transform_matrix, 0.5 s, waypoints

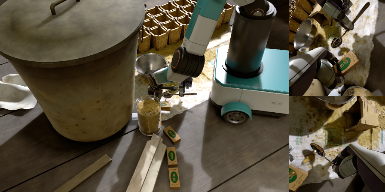R 279 84 47, -11 62 -78, -1 -79 -62, 0, tips 16 41 121, 25 54 121, 7 55 122, -8 29 64, -17 31 56. L 398 177 44, 10 38 -92, -10 92 37, 36, tips 15 -19 122, 24 -71 123, 6 -71 122, -8 -28 65, -16 -31 57. Camera 182 1193 1204, 18 -67 -72, -98 -22 -4
right matrix: 0.994 -0.006 -0.107 0.279 0.061 -0.786 0.615 0.084 -0.088 -0.618 -0.781 0.047; gripper: 0.000; thumb: 0.016 0.041 0.121; index: 0.025 0.054 0.121; middle: 0.007 0.055 0.122; ring: -0.008 0.029 0.064; little: -0.017 0.031 0.056
left matrix: -0.990 -0.097 0.097 0.398 -0.054 0.925 0.377 0.177 -0.127 0.368 -0.921 0.044; gripper: 0.036; thumb: 0.015 -0.019 0.122; index: 0.024 -0.071 0.123; middle: 0.006 -0.071 0.122; ring: -0.008 -0.028 0.065; little: -0.016 -0.031 0.057

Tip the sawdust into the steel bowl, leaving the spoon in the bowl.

right matrix: 0.994 -0.007 -0.106 0.279 0.060 -0.787 0.615 0.083 -0.088 -0.617 -0.782 0.047; thumb: 0.017 0.052 0.116; index: 0.023 0.048 0.120; middle: 0.006 0.050 0.120; ring: -0.008 0.029 0.063; little: -0.017 0.031 0.057
left matrix: -0.991 -0.098 0.097 0.398 -0.055 0.924 0.377 0.177 -0.126 0.368 -0.921 0.044; gripper: 0.022; thumb: 0.016 -0.030 0.119; index: 0.023 -0.063 0.122; middle: 0.006 -0.067 0.121; ring: -0.008 -0.028 0.063
